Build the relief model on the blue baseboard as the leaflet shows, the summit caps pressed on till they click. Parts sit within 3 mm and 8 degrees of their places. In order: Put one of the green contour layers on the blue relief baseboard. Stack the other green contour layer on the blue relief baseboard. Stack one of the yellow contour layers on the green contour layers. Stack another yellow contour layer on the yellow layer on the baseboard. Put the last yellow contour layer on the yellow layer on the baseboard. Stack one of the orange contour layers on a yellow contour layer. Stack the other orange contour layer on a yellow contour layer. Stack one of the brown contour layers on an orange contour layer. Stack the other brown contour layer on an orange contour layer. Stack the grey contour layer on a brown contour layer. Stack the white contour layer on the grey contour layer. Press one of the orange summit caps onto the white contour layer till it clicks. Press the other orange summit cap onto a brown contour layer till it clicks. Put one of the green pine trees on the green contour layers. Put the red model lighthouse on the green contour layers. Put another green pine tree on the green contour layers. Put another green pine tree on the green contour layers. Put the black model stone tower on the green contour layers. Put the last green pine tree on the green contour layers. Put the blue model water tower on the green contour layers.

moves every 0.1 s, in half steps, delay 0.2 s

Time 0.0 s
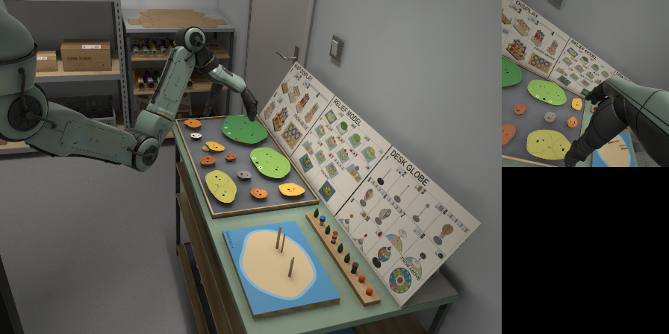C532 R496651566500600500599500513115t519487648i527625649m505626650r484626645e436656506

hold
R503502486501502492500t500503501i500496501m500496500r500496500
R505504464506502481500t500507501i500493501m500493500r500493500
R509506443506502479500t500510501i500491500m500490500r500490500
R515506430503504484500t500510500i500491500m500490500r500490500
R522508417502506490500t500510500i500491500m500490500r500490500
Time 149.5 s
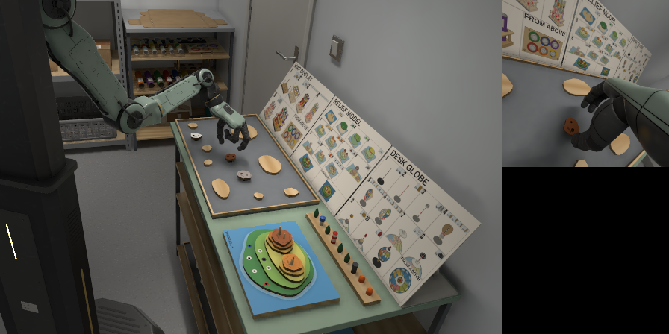C532 R499704612500600500593500464060t520516649i531595650m509595649r487548579e418651550

hold
hold
hold
hold
R500514500t499504500i500496500m500497500
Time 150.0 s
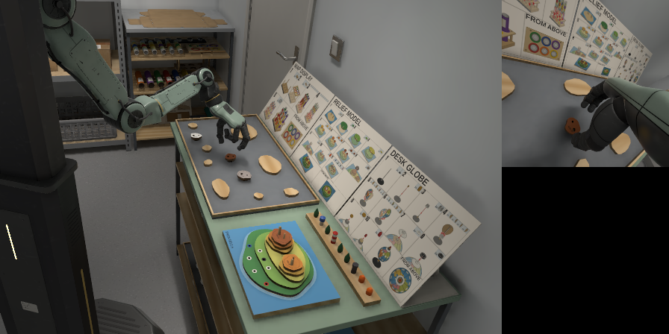C532 R499704612499600500593501464060t520516649i531595650m509595649r487548579e418651549

R498528500t500503500i499498500m500499500
R498536500t500514498i499494499m499494499r500500498
R500536500t500502500i500498500m500498500r500500501
R500534498t500505500i500496500m500497500r500500501
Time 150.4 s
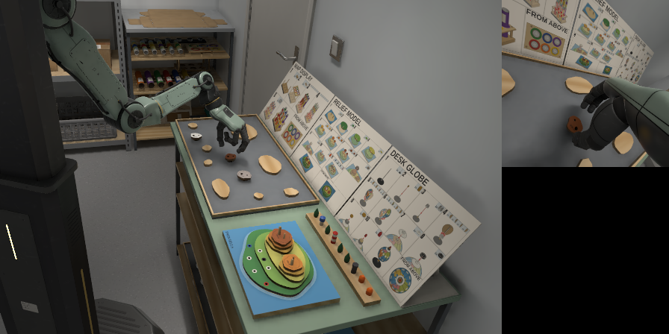C532 R498709612499600500593501464051t520522648i530591650m508593649r487548579e418651549

R500530498t500496501i500501501m500500501
R500526500i500501500
R500520500
R498512500
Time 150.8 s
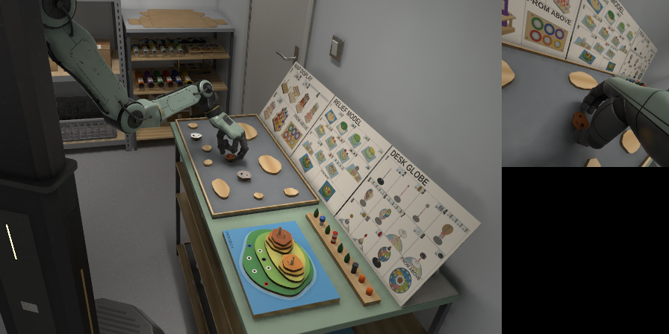C532 R499716612499600500593501464048t520523649i531590650m508591650r487548580e418651550

hold
hold
hold
Rt500504500i500497500m500496500
Rt500506500i500495500m500495500
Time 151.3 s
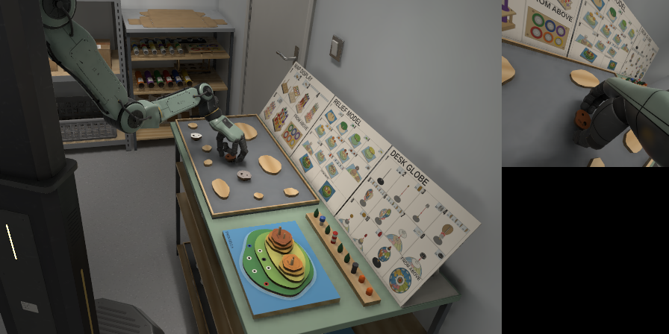C532 R498718612499600500593501464050t520522649i531590650m508591650r487548580e418651549

Ri500495500m500495500
Rt500505500i500495500m500495500
Rt500504500i500495500m500495500
Rt500504500i500495500m500495500
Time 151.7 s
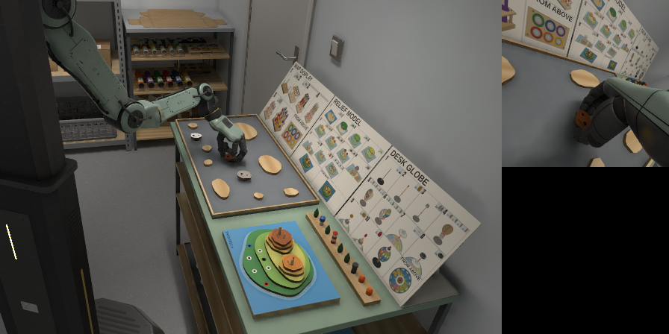C532 R498718612499600500593501464038t520528649i531585650m508585650r487548580e418651549

Rt500499500i500501500m500495500
Rt500507498i500497499m500498499r500500499
Rt501515497i499494499m500496498r500500496
Rt501514497i499493499
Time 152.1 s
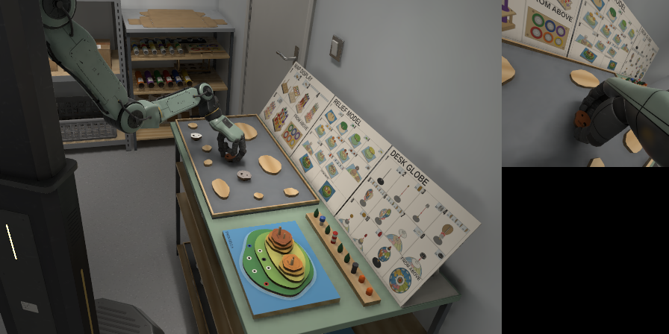C532 R498718612499600500593501464034t520529649i531583650m508580650r487548580e418651549

R502490498r500500496
R503472496i499491498m500495499r500500497
R505462483500498500500r500500497
R511464461500492500500t501512497m500495498r500501497
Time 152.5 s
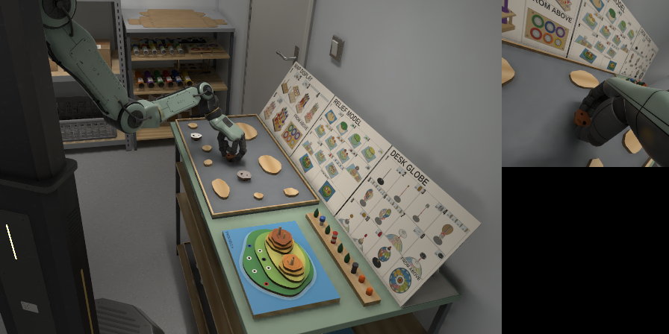C532 R499715611499600501593501464031t519532648i531584650m508580650r487548574e418652549

R517472440500488500500t501514497i498490498m500495498r500501497
R525480421500484500500t502516496i498489497m500494498r500501497
R529486408500480500500t502517496r500501497
R532486404500480500500
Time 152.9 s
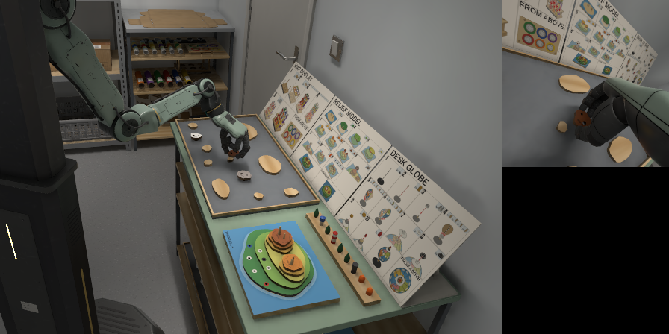C532 R503708599499600501596501473031t519531648i531583650m508579649r487550571e415656539

R533484402498482500500r500501498
R531484402498480500500r500502499
R531486402500480498500
R533484402500482498500
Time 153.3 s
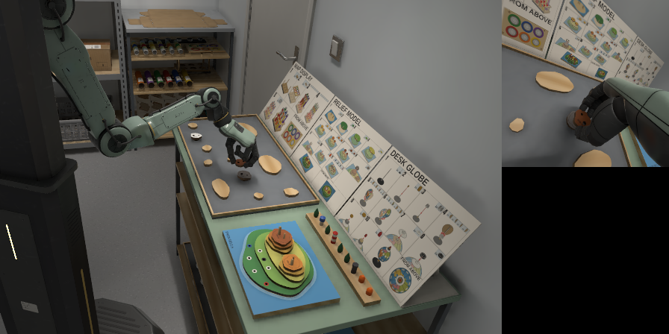C532 R510705577499600500599501488030t519531649i531583650m508579649r487551568e411660526

R533484402500482500500
R531484402498480500500
R531486402498480500500
R533484402498480500500
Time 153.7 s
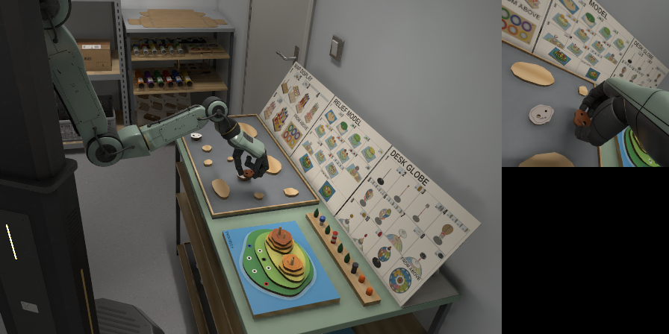C532 R517701555499600500600501504030t519532649i531583650m508578649r487552568e410662518

R533484402500482500500
R532484404500482500500
R530484404498480500500
R531484402498480500500
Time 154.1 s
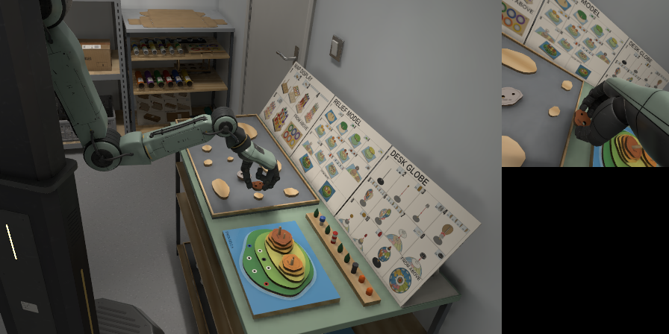C532 R525698533499600501598501519030t519532649i531583650m508578649r487552568e414661512

R533484402500480500500
R533484402500480500500
R531484402498482500500
R531484402498482500500
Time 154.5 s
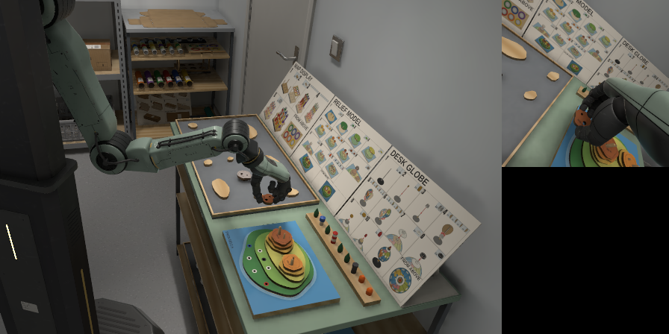C532 R532694511499600500594500535030t519532648i531583650m508578649r487552568e423658505

R531486402500480500500
R533490402500480500500
R532498404500482500500
R529510408500482500500
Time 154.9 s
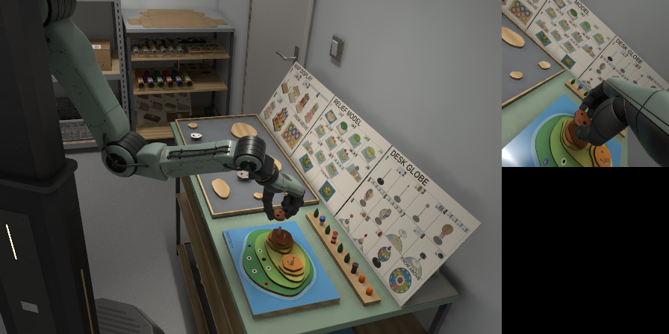C532 R539691489500600500587500549029t519532648i531583650m508577649r487552568e435652494

R526518417498484500500
R522518429498486500500
R516520448498490500500t504517496i499488497m500498499
R510528467
